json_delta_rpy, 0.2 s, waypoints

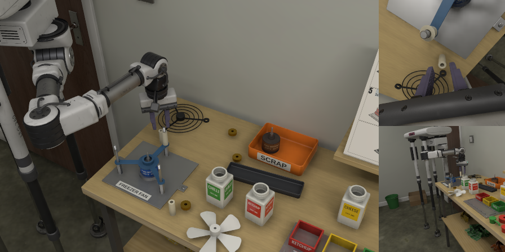R 574 -49 77, 0 0 -100, -93 -37 0, 32. Base. Camera 883 -1124 998, -15 75 -64, 99 16 -5

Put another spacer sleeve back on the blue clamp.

{"arm": {"position": {"x": -0.6, "y": -0.5, "z": -5.3}, "rotation": {"roll": 0.0, "pitch": 0.0, "yaw": -0.2}}, "base": {"forward": -0.1, "left": 0.0, "turn_left": 0.0}}
